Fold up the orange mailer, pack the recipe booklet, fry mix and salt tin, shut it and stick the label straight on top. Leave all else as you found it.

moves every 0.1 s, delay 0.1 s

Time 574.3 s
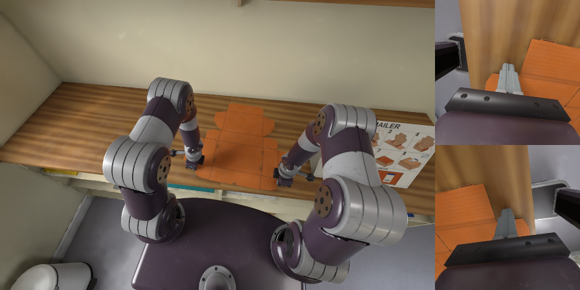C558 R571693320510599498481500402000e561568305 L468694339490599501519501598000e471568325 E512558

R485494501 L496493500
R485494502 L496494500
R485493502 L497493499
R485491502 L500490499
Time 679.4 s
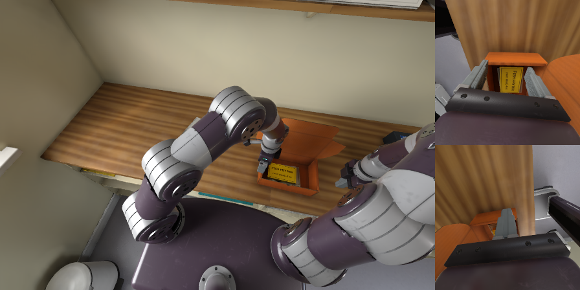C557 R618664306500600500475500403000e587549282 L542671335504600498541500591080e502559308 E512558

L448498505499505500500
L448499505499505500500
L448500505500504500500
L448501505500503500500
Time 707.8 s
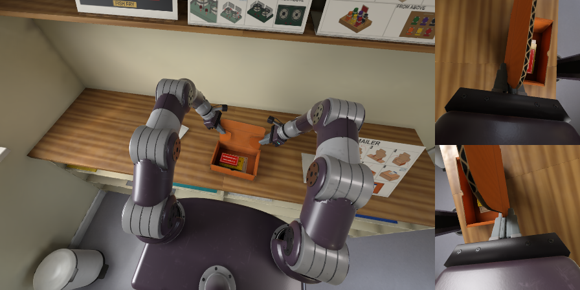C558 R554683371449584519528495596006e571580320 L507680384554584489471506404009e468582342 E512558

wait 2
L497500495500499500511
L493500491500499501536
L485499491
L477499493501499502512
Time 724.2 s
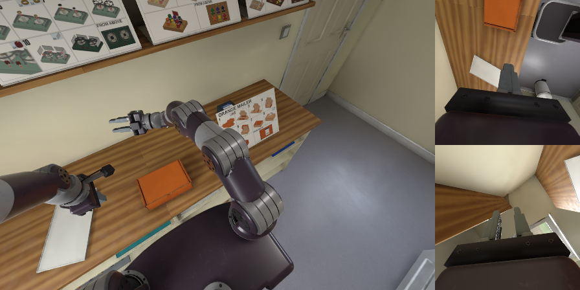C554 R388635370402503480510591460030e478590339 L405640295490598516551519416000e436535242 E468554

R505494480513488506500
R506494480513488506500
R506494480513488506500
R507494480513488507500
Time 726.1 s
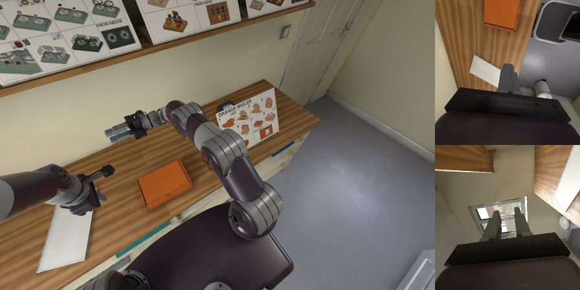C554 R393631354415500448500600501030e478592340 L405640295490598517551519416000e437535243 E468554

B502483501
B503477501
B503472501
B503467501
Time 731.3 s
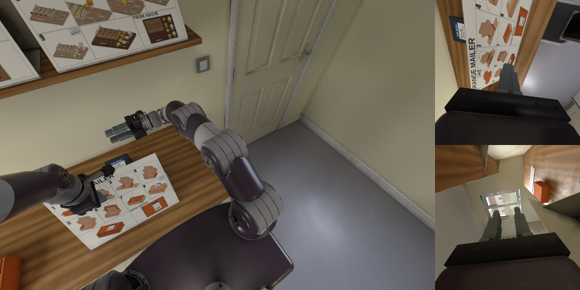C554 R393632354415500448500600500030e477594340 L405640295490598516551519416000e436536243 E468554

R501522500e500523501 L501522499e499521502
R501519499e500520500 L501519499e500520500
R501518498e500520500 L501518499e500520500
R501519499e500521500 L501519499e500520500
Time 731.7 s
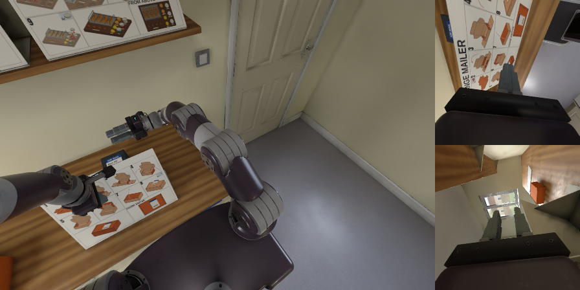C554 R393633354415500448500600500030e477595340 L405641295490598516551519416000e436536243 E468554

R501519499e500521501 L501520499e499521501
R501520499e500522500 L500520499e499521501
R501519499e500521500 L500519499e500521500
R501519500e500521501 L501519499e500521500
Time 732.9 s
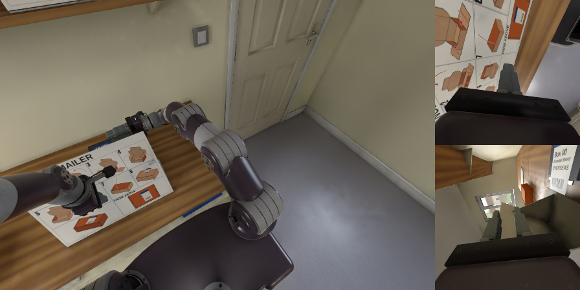C554 R393633354415500448500600500030e477595340 L405641295490598516551519416000e436536243 E468554

R501519499e499520501 L501519499e499520501
R501518499e500519501 L500518499e500520500
R500518499e500520500 L500518500e500520500
R500518499e500521500 L501519499e500520500
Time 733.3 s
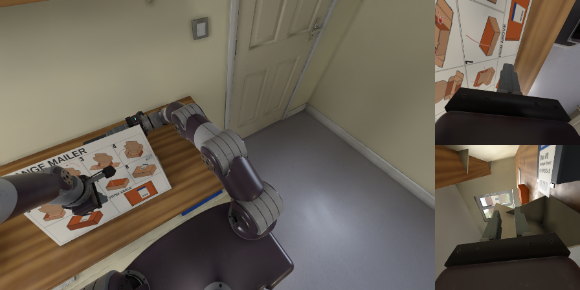C554 R393633354415500448500600500030e477595340 L405641295490598516551519416000e436536243 E468554

R501516500e500519500 L501517499e501519499
R501512500e501515500 L501512499e502518497
R501507499e500510500 L501507499e501512498
hold
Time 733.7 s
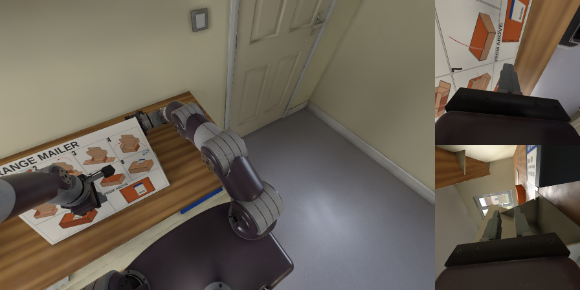C554 R393631354415500448500600500030e477593340 L405639295490598516551519416000e437535242 E468554

hold
hold
hold
R501500499
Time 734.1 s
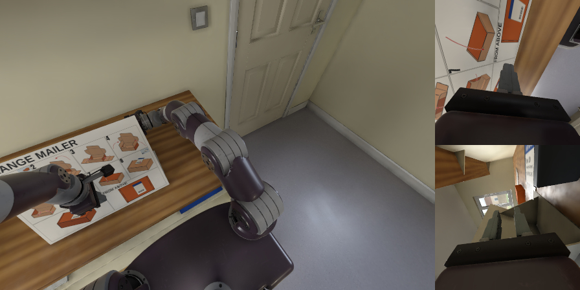C554 R393631354415500448500600500030e477592340 L405639295490598516551519416000e437535242 E468554

R501502499
R499513501
R496526502500501500500
R495532503
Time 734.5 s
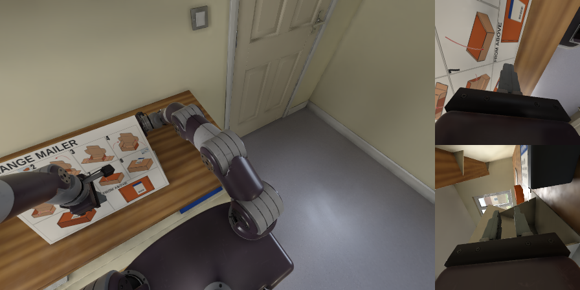C554 R392637355415500448500600500030e476598341 L405639295490598516551519416000e436535242 E468554

R496532503
R498520501
R500506500
R501500499500501500500
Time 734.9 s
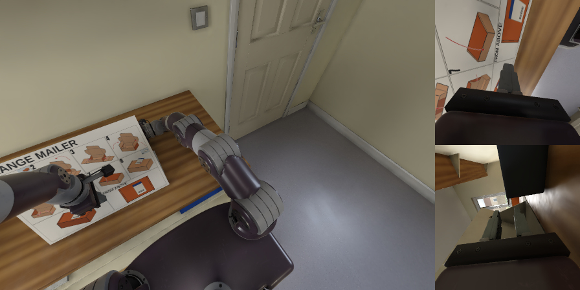C554 R390647355415500448500600500030e475607341 L405640295490598516551519416000e437535242 E468554

hold
R499499499
R491500494500501500500
R483501487500502500500
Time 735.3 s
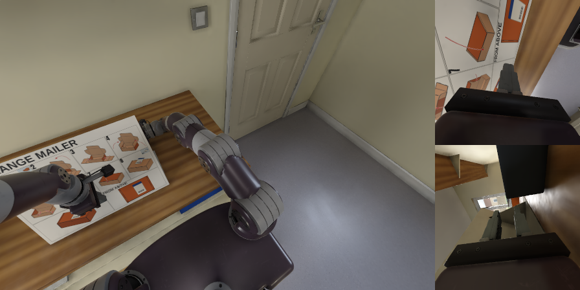C554 R388647354414500449500600500030e474607341 L405639295490598516551519416000e436535242 E468554

R481501486
R483500488
R487499491
R490499494
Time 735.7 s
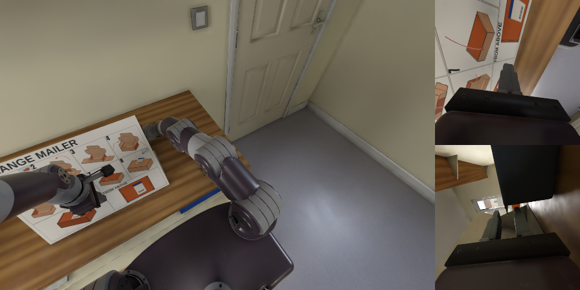C554 R381647350413500450500600500030e470608337 L405640295490598516551519416000e437535242 E468554

R495499496
hold
hold
hold
R501499499500500500470
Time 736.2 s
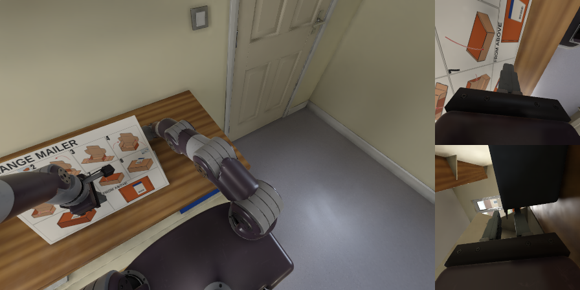C554 R379647349413500450500600500030e469609337 L405640295490598516551519416000e437535242 E468554

hold
hold
hold
hold
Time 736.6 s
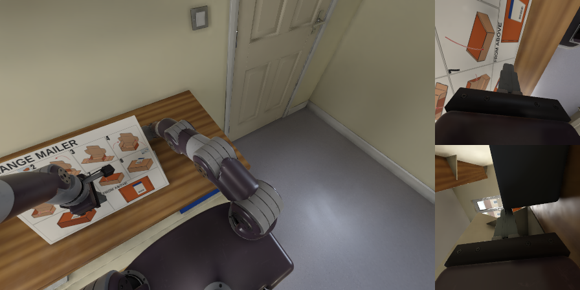C554 R379647349413500450500600500000e469609337 L405640295490598516551519416000e436535242 E468554

hold
R502498498
R503497496
R504494494
R505491493
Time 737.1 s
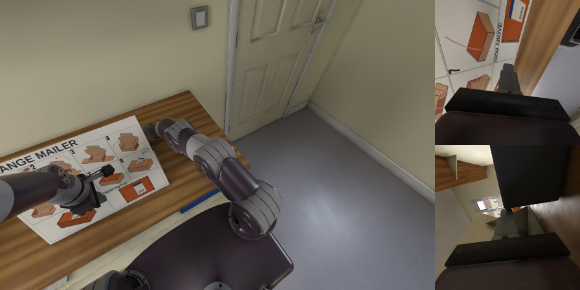C554 R380646347413500450500600500000e470606336 L405640295490598516551519416000e437535242 E468554

R505488493
R504486494
R504484496
R507482500
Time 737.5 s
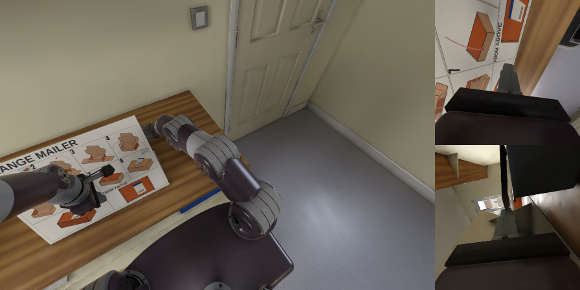C554 R381641345413500450500600500000e470599335 L405640295490598516551519416000e437535242 E468554

R512480507500500500500
R517480514
R520482520
R521485522
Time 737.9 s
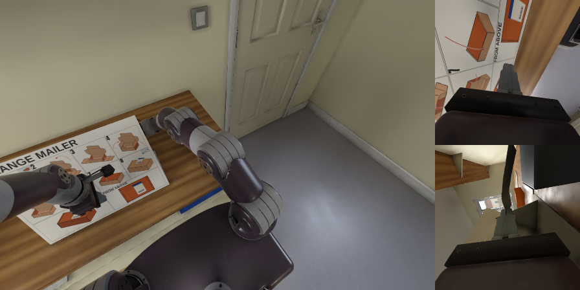C554 R387633350413500451500600500000e475592337 L405640295490598516551519416000e437535243 E468554

R514491514
R505496504
hold
hold
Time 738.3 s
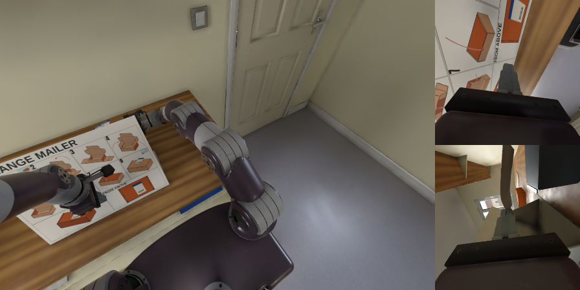C554 R392630355413500451500600500000e477591339 L405640295490598516551519416000e436535242 E468554

hold
hold
hold
R500499500
hold
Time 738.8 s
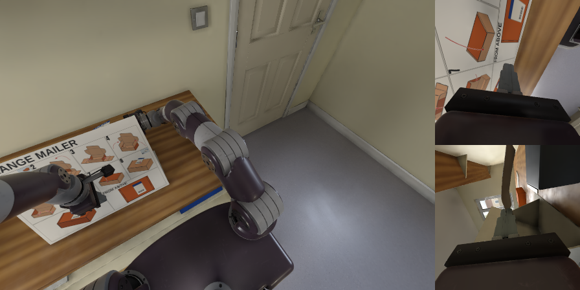C554 R392630355413500450500600500000e477591339 L405640295490598516551519416000e436535242 E468554

hold
hold
R501498499 L501498500
R501495499e500497500 L501495500e499496501
R501490499e500493500 L501491499e499491501
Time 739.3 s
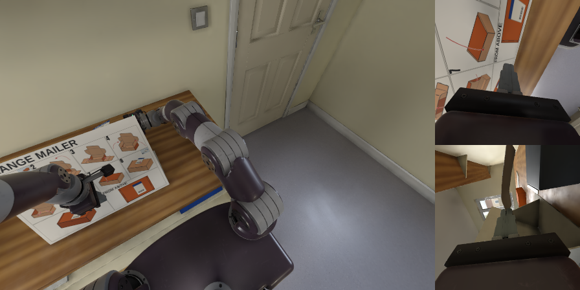C554 R391630355413500450500600500000e477591339 L405639295490598516551519416000e437535242 E468554

R501486499e500488501 L501486499e499486501
R501482499e499483501 L501482499e499482501
R501478499e500479501 L500478499e500479501
R501474499e500477500 L500474499e501478499
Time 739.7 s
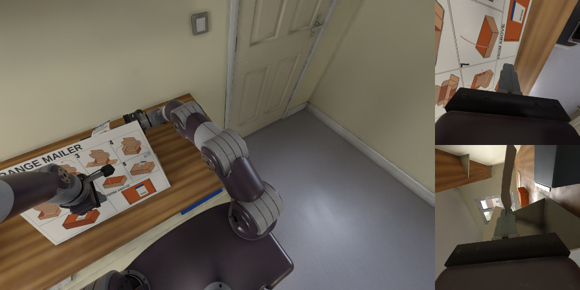C554 R391630355413500450500600500000e477591339 L405639295490598516551519416000e437535242 E468554

R501472499e500476500 L501472500e502478497
R501475499e500478500 L501475500e501479499
R501478500e500481501 L501479499e499479501
R501479500e499481501 L501480499e499479502
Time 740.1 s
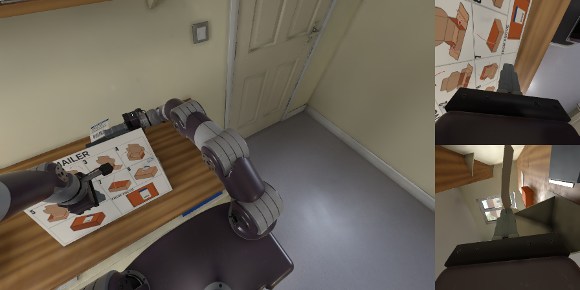C554 R391628355413500450500600500000e477590339 L405638295490598516551519416000e437534241 E468554

R501479499e499480501 L500479500e499479502
R501478499e499480500 L500478500e499479501
R501477499e500480500 L501477499e500479500
R501477499e500480500 L501477499e500479500
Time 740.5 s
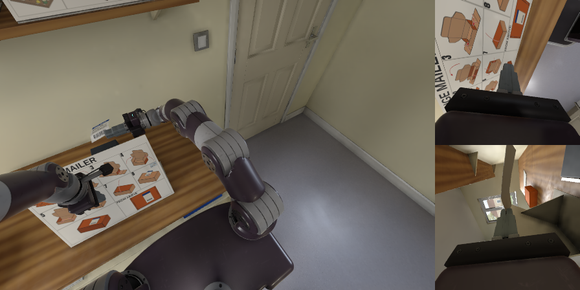C554 R392628355413500450500600500000e478590339 L405638295490598516551519416000e437534241 E468554

R501479499e499481501 L501479499e499479501
R500479499e499480501 L501479499e499479502
R500478499e499480501 L501478499e499478501
R501477499e500478500 L501477499e500478500
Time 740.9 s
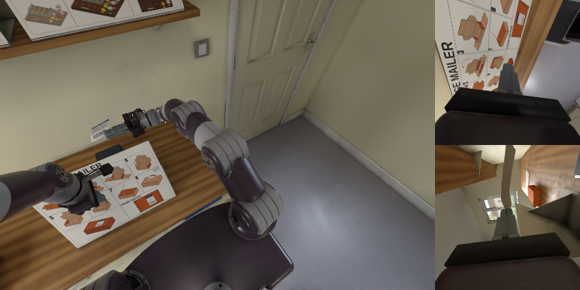C554 R391629355413500450500600500000e477590339 L405638295490598516551519416000e437534241 E468554

R502477499e500479501 L501477499e500479501
R501478499e500480501 L501478500e499479502
R501478499e500480501 L501479500e499479502
R501478499e500480501 L501479499e499479501
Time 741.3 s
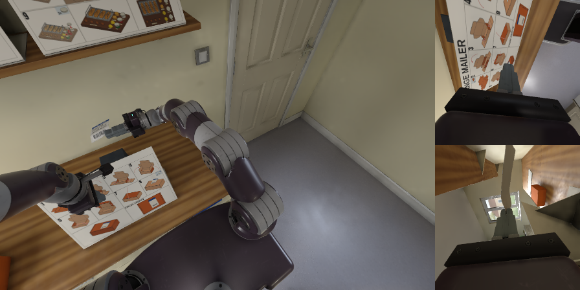C554 R391629355413500450500600500000e477590339 L405638295490598516551519416000e437534241 E468554

R501478499e500480501 L501478499e500479501
R501477499e500480501 L501477499e500479501
R501478499e500480501 L501478499e499479501
R501480499e499482501 L501481499e498480503
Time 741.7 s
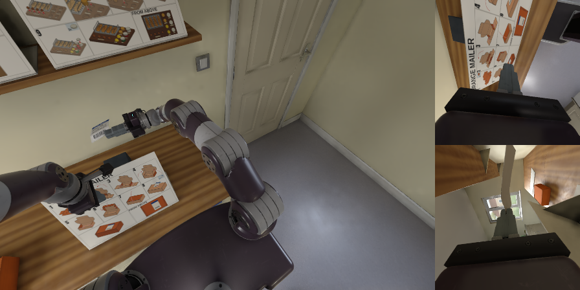C554 R391628355413500450500600500000e477590339 L405638295490598517551519416000e437534241 E468554

R501485499e499485502 L500485499e497481505
R501489499e499490501 L500489499e498486504
R501494500e500495501 L501494499e499494501
hold
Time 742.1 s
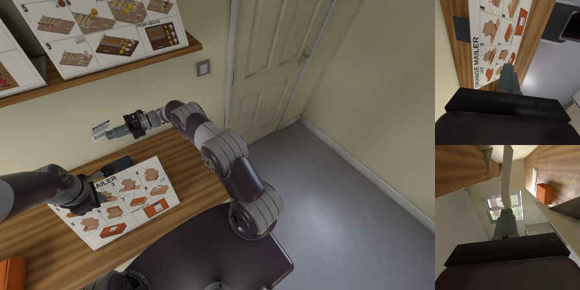C554 R391630355413500450500600500000e477592339 L405640295490598516551519416000e436535243 E468554

R501498499
hold
hold
hold
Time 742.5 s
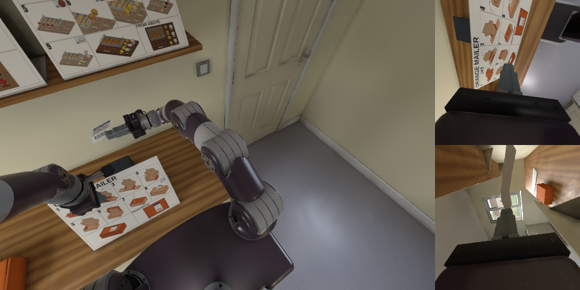C554 R391630355413500450500600500000e477591339 L405639295490598516551519416000e437534242 E468554

B500501500
B499505500
B499512499
B498518499
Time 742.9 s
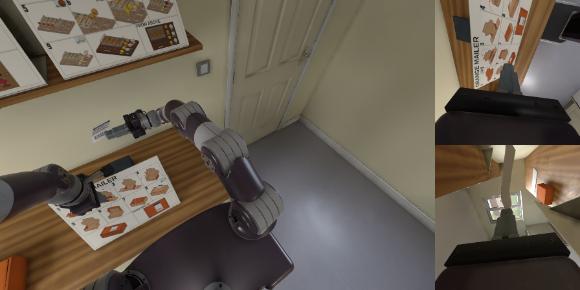C554 R391630355413500450500600500000e476591338 L404639295489598516551519416000e435534241 E468554

B497524499
B496530499
B496535499
B496540499
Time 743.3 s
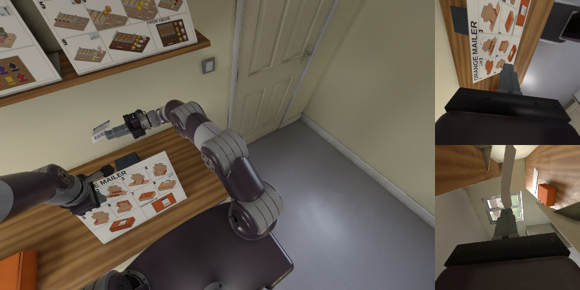C554 R391630355413500450500600500000e477591339 L404639295490598516551519416000e436534242 E468554

B495545498
B494549498
B494553498
B494557498
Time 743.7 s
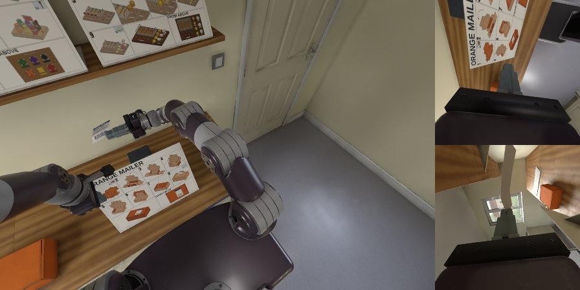C554 R391630355413500450500600500000e477591339 L405639295490598516551519416000e436534242 E468554

B493561498
B492564497
B492566497
B493568497
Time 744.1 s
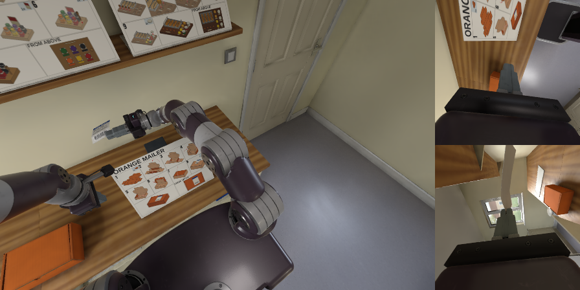C554 R391630355413500450500600500000e477591339 L405639295490598516551519416000e436534242 E468554

B493570498
B492570498
B492570497
B492570497
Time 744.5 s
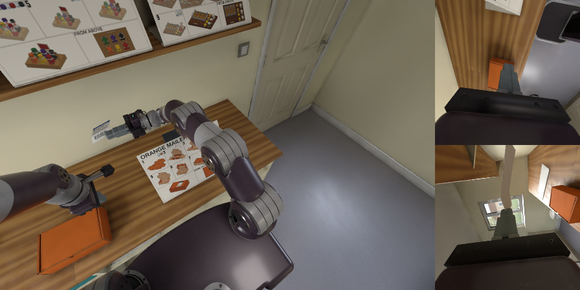C554 R392630355413500450500600500000e477591339 L405639295490598516551519416000e437534242 E468554

B492569497
B492568497
B492566498
B493564498
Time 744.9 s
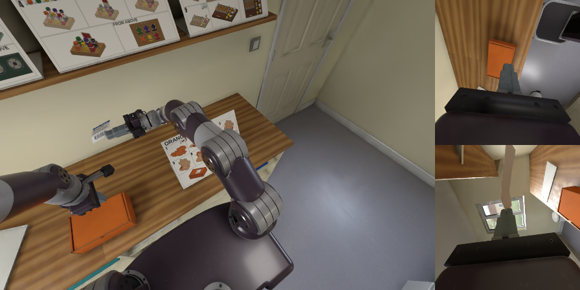C554 R392630355413500450500600500000e478591339 L405639295490598517551519416000e437534243 E468554

B493561497
B493558497
B494554498
B495550499
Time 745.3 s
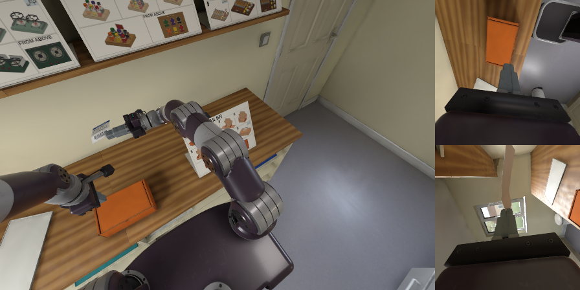C554 R392630355413500450500600500000e478591340 L405639295490598517551519416000e437534243 E468554

B495545499
B495540498
B496535498
B497530499
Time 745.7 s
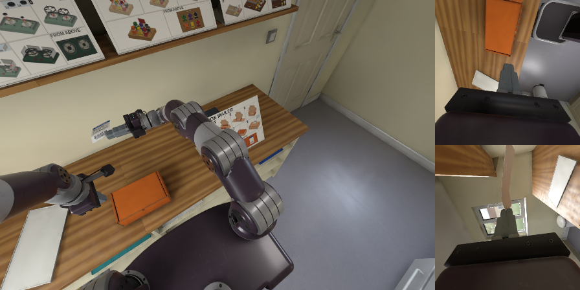C554 R392630355413500450500600500000e478591340 L405639295490598517551519416000e437534243 E468554

B497524499
B498518499
B499512500
B499506500
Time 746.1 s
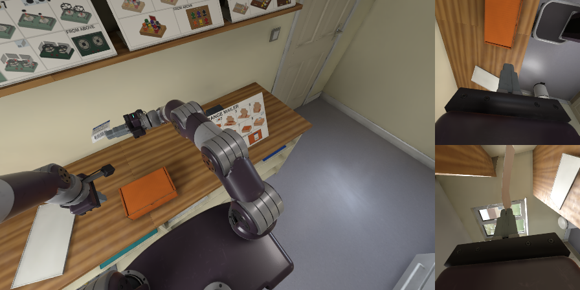C554 R392630355413500450500600500000e478591340 L405639295490598517551519416000e437535243 E468554

hold
hold
hold
hold
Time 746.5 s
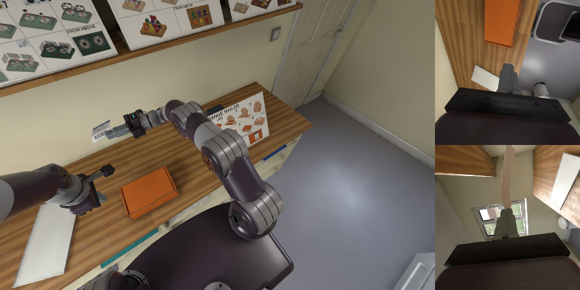C554 R391630355413500450500600500000e477591339 L405639295490598516551519416000e436534242 E468554

hold
R514515492
R529532486 L500501502
R534537485 L496513515499500499500
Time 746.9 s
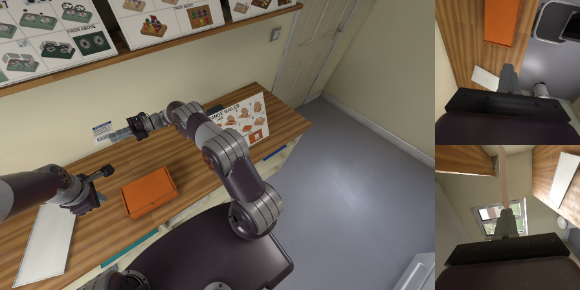C554 R398637352413500451500600500000e480592339 L405640295490598516551519416000e437535243 E468554

R534537485 L490525529498500499500e475512544
R532539486 L486531536498500499500e472517550
R532540486 L486532537499501499500e475522547
R531540483 L489532535499501498500e479527543
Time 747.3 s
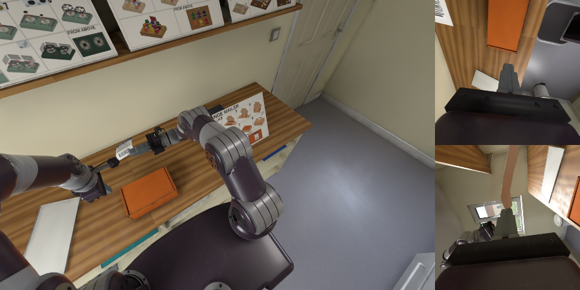C554 R412655345413500450500600500000e484599341 L399653310492599513551515416000e425543263 E468554

R530539481501499500500 L493533533499500499500e483529540
R527541481 L497535532499500499500e485531540
R522543481500499500500 L501537532499501499500
R516545480 L504538531499501499500
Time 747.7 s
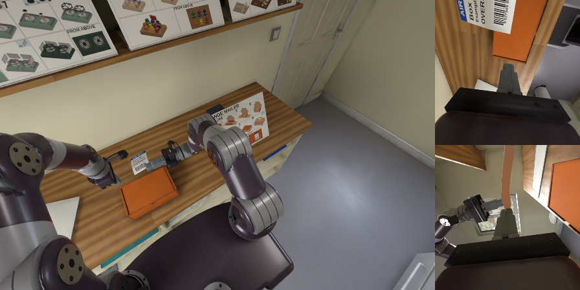C554 R423673337414500449500600500000e487611342 L397669325495599509551510415000e418556281 E468554

R513546481 L507539529499500499500
R511543481 L508537526499500498500
R509536483 L509533522
R505521489 L506519513
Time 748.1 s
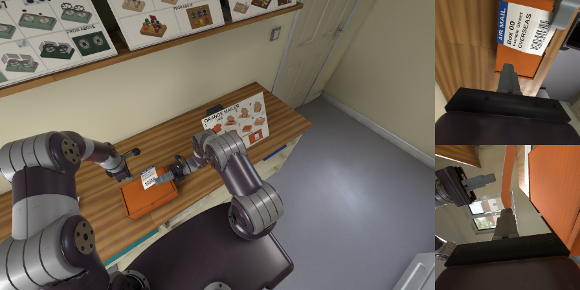C554 R428692329414499449499600500000e489627340 L400685336498600506551506414000e417572293 E468554

R502506496 L502505503501500500500
L501499499
hold
hold
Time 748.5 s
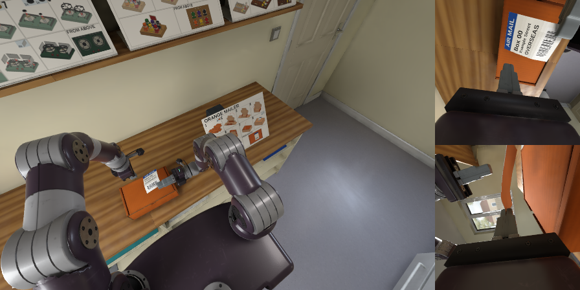C554 R428693329414500449500600500000e489628340 L400687337498600507551507414000e417573295 E468554

hold
L499499500
R500499499
R500499499
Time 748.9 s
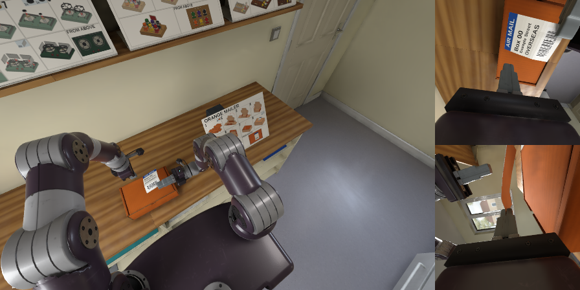C554 R428693329414500449500600500000e489628340 L400687337498600507551507414000e417573295 E468554

hold
hold
R501508497500498500500
R501516495 L502501501
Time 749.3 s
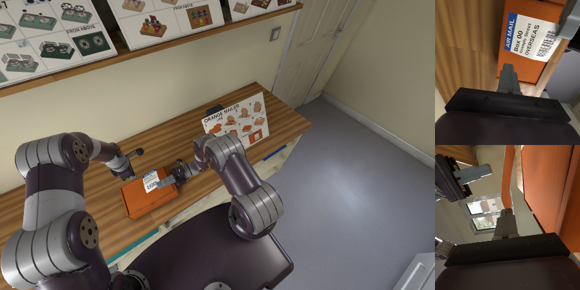C554 R428695328415500448500600500000e489630340 L400687337498600507551507414000e417573295 E468554

R500516496500499499500 L511512507
R499513497 L521523513
R500510498501500500500 L523530514
R500506499 L520532512
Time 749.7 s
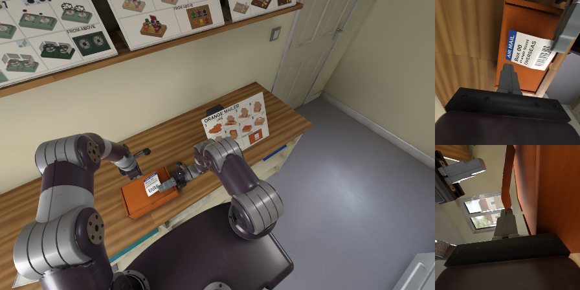C554 R428701327415500447500600500000e489637338 L407696342497600506551507414000e421581300 E468554

R500503499 L515530508
L509526504
L504519501
L501513499
